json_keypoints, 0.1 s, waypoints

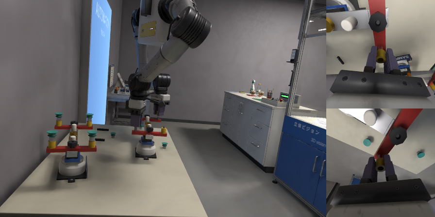R 29 109 184, 0 0 -100, 34 -94 0, 20. L 231 312 184, 0 0 -100, 57 82 0, 20. Base. Camera 599 1258 439, -45 -87 -18, -89 44 10
{"right": {"points": [28.5, 109.2, 303.5, 22.1, 127.8, 183.5, 35.6, 90.5, 183.5]}, "left": {"points": [231.2, 312.0, 303.5, 242.4, 328.2, 183.5, 219.7, 295.6, 183.5]}, "base": [0.0, 0.0, 0.000]}

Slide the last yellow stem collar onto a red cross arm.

{"right": {"points": [28.7, 109.5, 301.3, 25.5, 118.4, 181.2, 32.0, 99.5, 181.3]}, "left": {"points": [232.2, 310.4, 301.3, 236.6, 319.7, 181.3, 225.1, 303.3, 181.3]}, "base": [-0.1, -0.4, 0.001]}
